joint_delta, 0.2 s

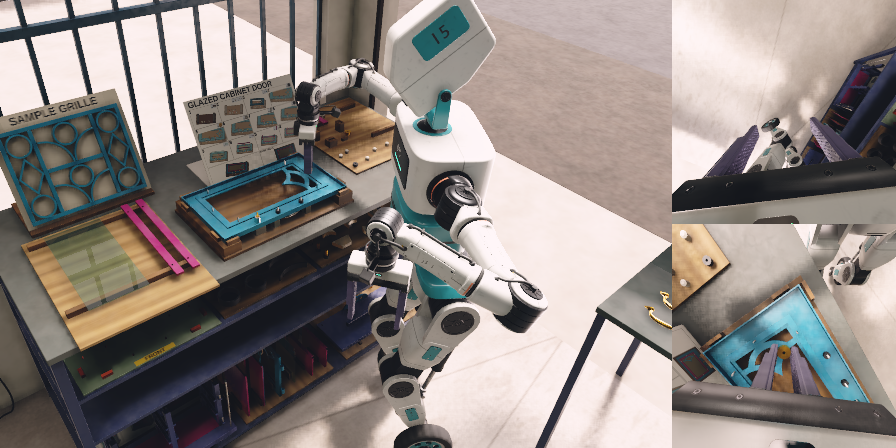R joints 91 67 -82 122 95 -98 -117, 370 -287 119, -1 -1 -100, 14 99 -1, 24. L joints 103 101 -80 131 103 -109 -79, 260 419 169, 0 0 -100, 94 -35 0, 95. Torso joints 370. Base. Camera 465 1295 1123, -10 -78 -61, -100 9 4

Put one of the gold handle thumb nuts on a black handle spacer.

R507380492436490507370476 L502499503498504496501500 T498 B500500500
